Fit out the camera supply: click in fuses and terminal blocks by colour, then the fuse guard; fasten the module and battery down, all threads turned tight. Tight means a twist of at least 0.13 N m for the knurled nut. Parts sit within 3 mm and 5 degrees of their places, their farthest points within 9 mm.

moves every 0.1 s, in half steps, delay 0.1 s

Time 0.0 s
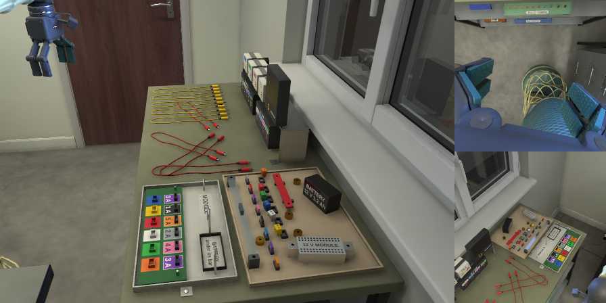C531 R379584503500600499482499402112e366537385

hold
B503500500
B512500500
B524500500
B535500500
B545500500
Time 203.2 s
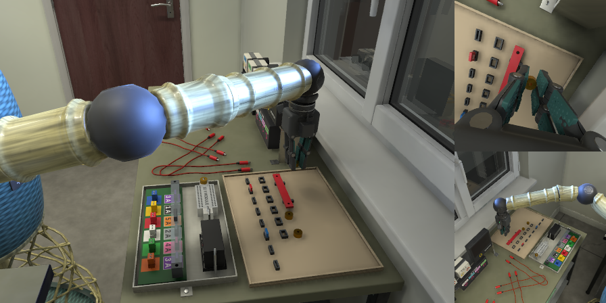C531 R545631458499600499595501531016e463560371

R409494443500404502500e481488390
R407502443500402502500e479498394
R407502443500402502500e476502399
R406500441501402504500e475510403
R407500443500402502500e471510408
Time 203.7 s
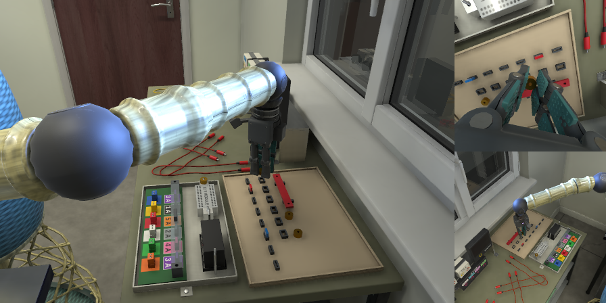C531 R520629443500600500536500593016e457556342

R407502443498402502500e470512412
R409504443498404502500e469516416
R409514445498406502500e467522418
R418524449500414502500e471528428
R445536465500442502500e483532452
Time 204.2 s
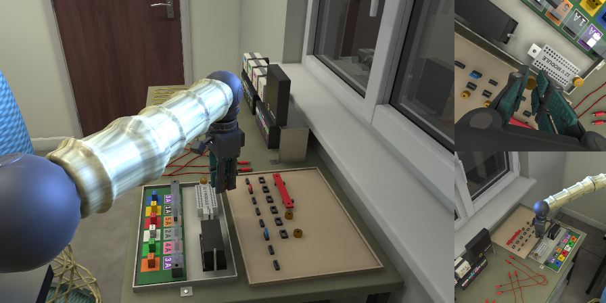C531 R495630428500600500450500586016e448560318

R475542484498472502500
R491532497498490502500
hold
hold
R500500500
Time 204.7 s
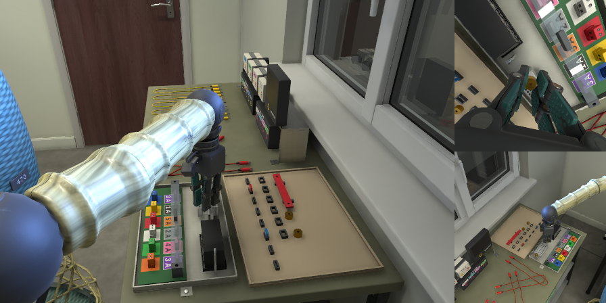C531 R488637423499600500427500569016e446565312

hold
hold
R502506502
R503512504
R503512504
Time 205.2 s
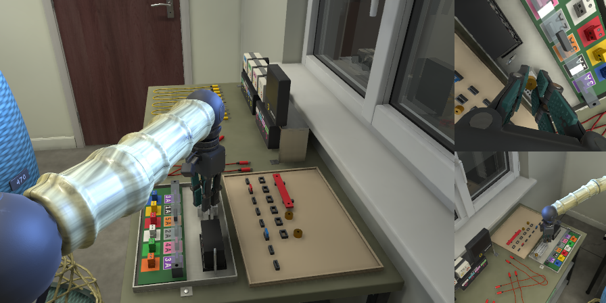C531 R488637423499600500428500569016e446565312

R500510502
R500512500
R500514500
R500514500
R500512500
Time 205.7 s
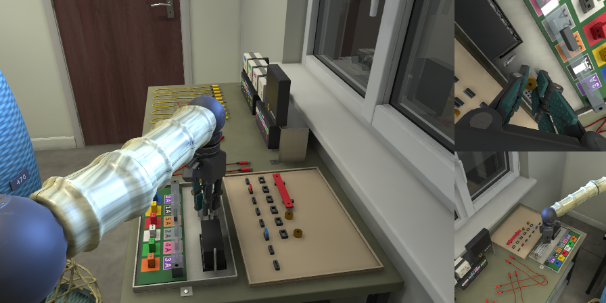C531 R488641423499600500428500569016e447566312

hold
hold
R500508500500544500500e500502500
R500506500500586500500e498492502
R500506500500604502500e499486506
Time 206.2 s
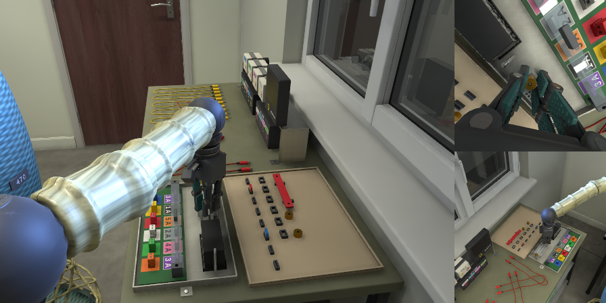C531 R488642423500600500437500577016e447566312

R498506500500606502500e497480505
R498506500500606500500e497478505
R498506500500608500500e497478507
R498506498500608502500e497480509
R498506498498606502500e495476507
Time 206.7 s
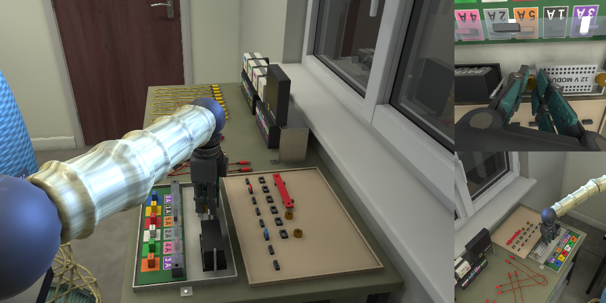C531 R488642423499600500528500596016e446560314

R498506498498606500500e495474507
R498504498498608502500
R498504498500608502500e496472511
R498504498498608500500e495474509
R498502498498608502500
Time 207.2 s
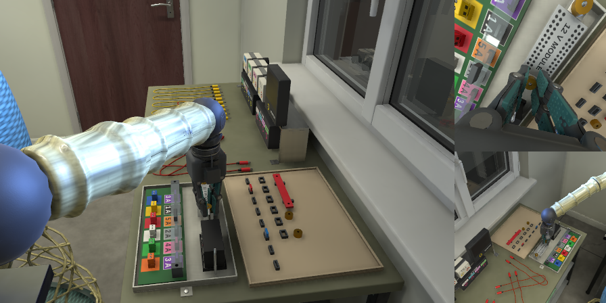C531 R488642423500600500596500529016e444553316

R498502498498606502500e495470515
R498502498498606502500
R498500498500608502500e493466516
R498500498498608502500e493466516
R498500498500608502500
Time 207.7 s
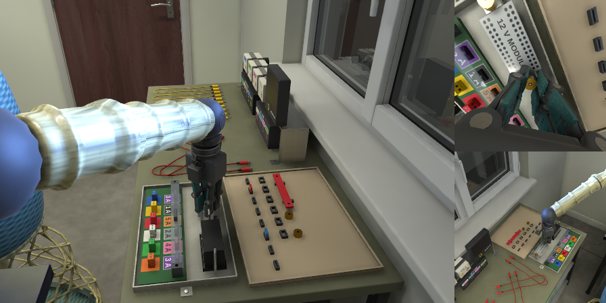C531 R488642423499600500577501436016e443544320

R498500500500606502500e490462522
R498500500498606502500e489462520
R500500500500608502500e488460524
R500500500500610502500e487454529
R500500500498610500500e486452533
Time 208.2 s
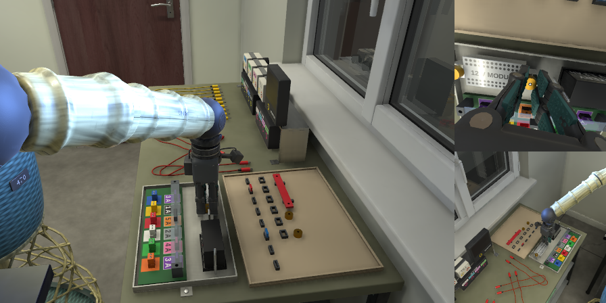C531 R488642423499600501488500401016e440533326

R500500500498612500500
R500500500500612502500e483450542
R500500500498610502500e483452544
R500500500498610502500e482450550
R500500500498610502500e480450556
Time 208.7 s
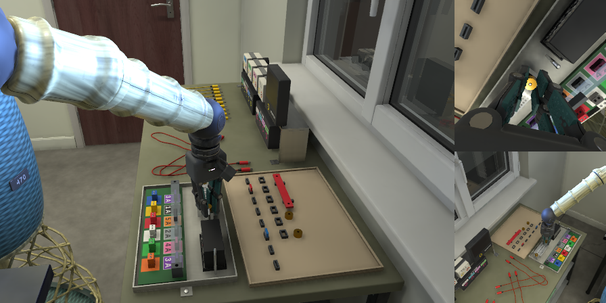C531 R488642423499600501408500460016e435520336

R500500500498602500500e480454556
R500498500498564500500
hold
hold
hold
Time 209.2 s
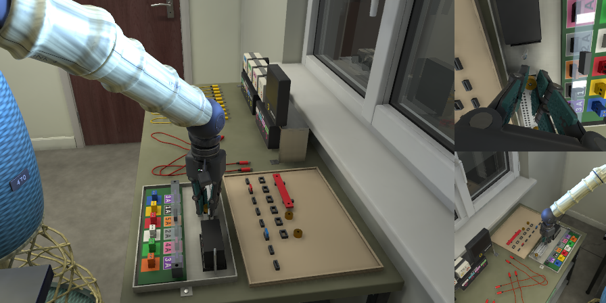C531 R488642423499600500404499528016e431510347

R500498500500500500510
R500498500500500500509
hold
hold
R500502502500476500500
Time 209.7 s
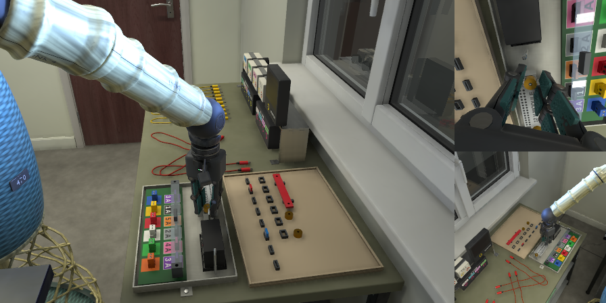C531 R488642423499600500404499528025e431510346

R498502502500432500500e518532462
R498500500500402500500e523550445
R500500498500392500500e522554443
R500500500500390500500e522554449
R500500500500390500500e518552454
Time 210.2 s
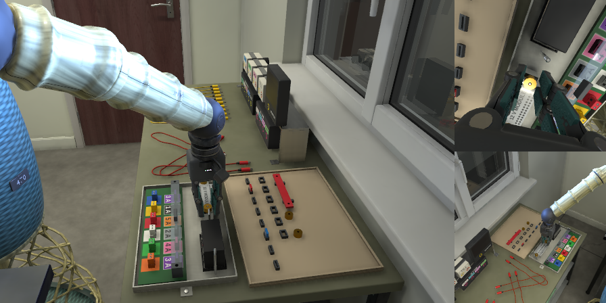C531 R488642423499600500406499466025e435519337

R500502500500390500500e517552458
R500502500500390500500e515550461
R500500500500390500500e514548467
R500500500500392500500e513546471
R500500500500394500500
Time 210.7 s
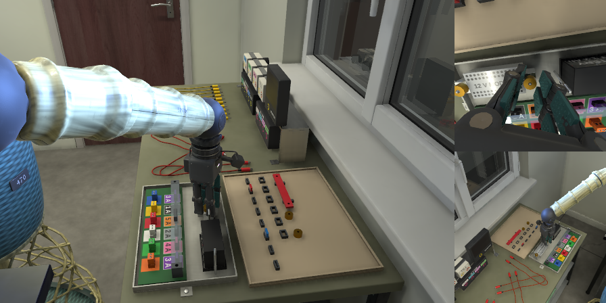C531 R488642423499600500482500402025e440533326

R500500500500394500500e512542478
R500500502500394500500
R500502500502394500500e509538480
R498500500502396500500e509540480
R498500500500396500500e509538482
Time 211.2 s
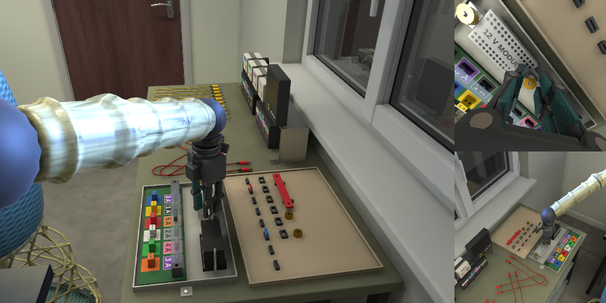C531 R488642423499600500573501431025e443544320

R500502500500394500500e508534486
R500500500500394500500e506532489
R500500502500394500500e506532489
R500500500500394498500
R500500502502396500500e506530491
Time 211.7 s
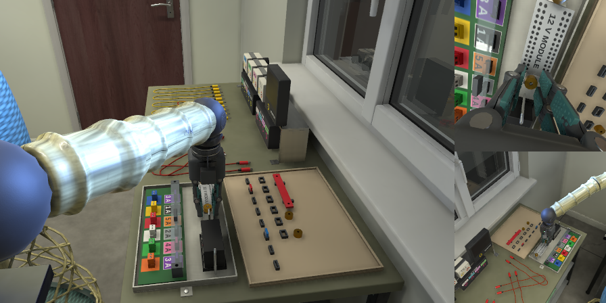C531 R488642423499600500597501523025e445553316

R500498502502396500500
R500502500500394500500e504528489
R500500500500394500500e505528491
R500500502500394500500e505528493
R500500502500394500500e505526493
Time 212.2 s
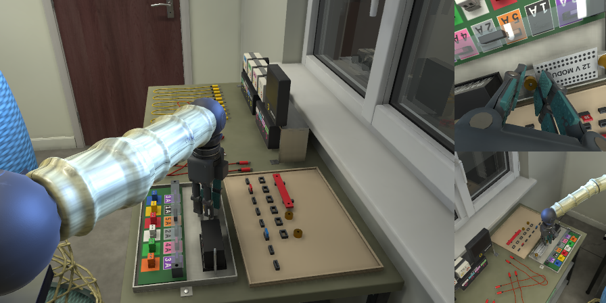C531 R488642423499600500534501594025e446561314

R498500502500394500500
R500500500502396500500e503524493
R500498500502396500500
R500500500500420500500e501516494
R500500502500460500500
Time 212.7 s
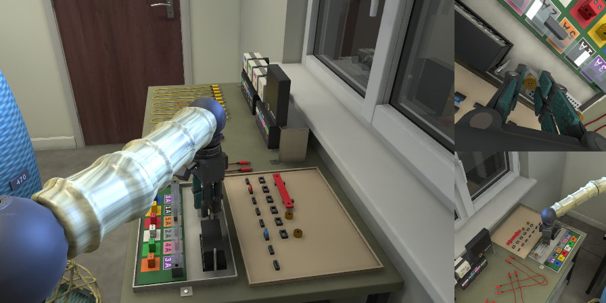C531 R488642423499600500441499580025e447566312

hold
hold
R498500500500502500475
hold
hold
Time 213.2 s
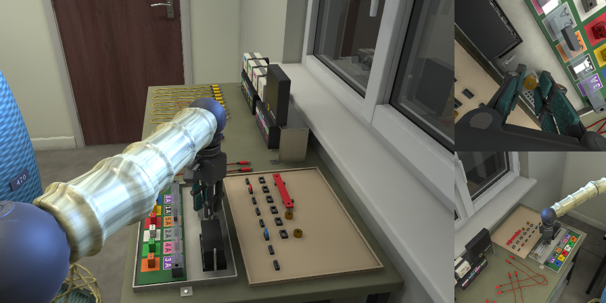C531 R488642423499600500428499569024e447568312

hold
R500498502500522500500
R500498502500564500500e498488502
R500498500500594500500e496482503
R500498500498604500500e496478503
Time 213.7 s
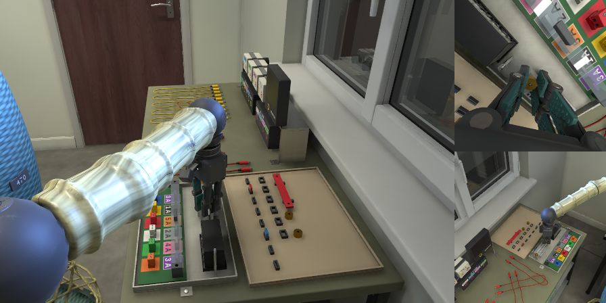C531 R488642423499600500444499583016e447566312

R500498500498606500500e497476507
R500498500498606500500e497476507
R500498500498606500500
R500498500498606500500e495472507
R500498500498606500500e497480507
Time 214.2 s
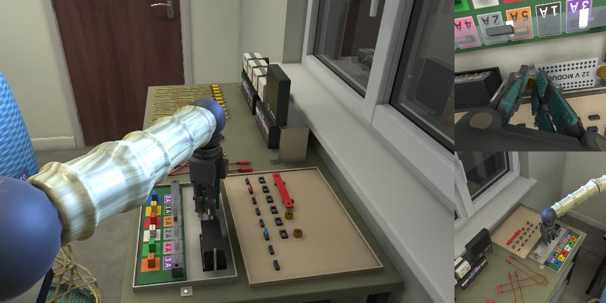C531 R488642423499600500538500592015e446560314

R500498500498606502500
R498498498498604502500e494466511
R498498498498606502500e494470511
R498498498498606502500e496472513
R498498500498606502500e497470517
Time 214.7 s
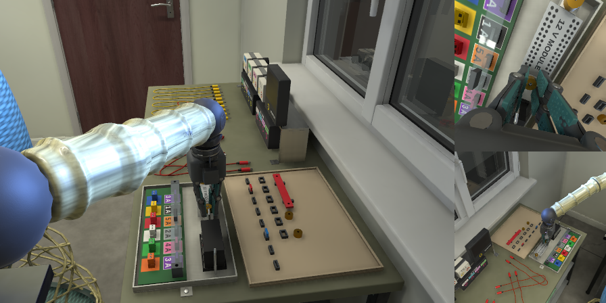C531 R488642423499600501598501519015e444553316

R498500500498606502500
R498500500498606502500e493464517
R498500500498606502500e495470515
R498500500498606502500
R498500500500606502500e491464520
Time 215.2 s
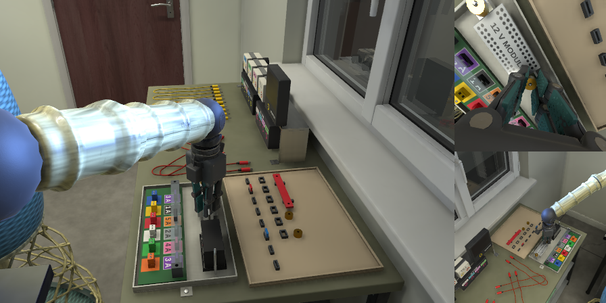C531 R488642423500600500569500428015e443544320

R498500500500606502500e491466520
R498500500500604502500e490462522
R498500500500606502500e488460524
R498500500500608502500e489458528
R498500500500610502500e487454533
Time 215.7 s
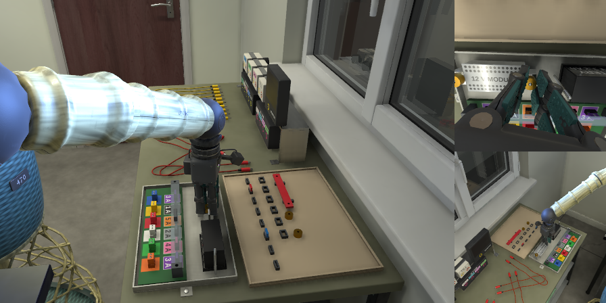C531 R488642423500600500477500403015e440533326

R498500500500612502500e486454537
R498500500500612502500e483452542
R498500500500610502500e482450546
R498500502498610502500e481450552
R498500502498610502500e481450556
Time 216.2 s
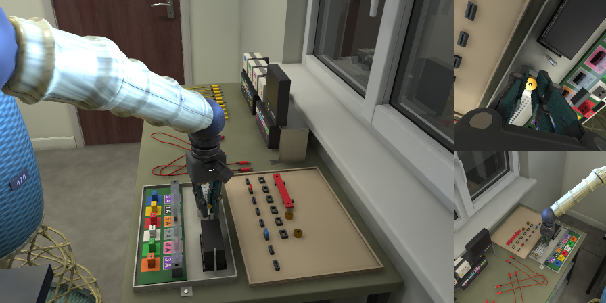C531 R488642423500600501405500470015e436520336

R498500502498584500500
R500500502498540500500
hold
R500500500500500500500
hold
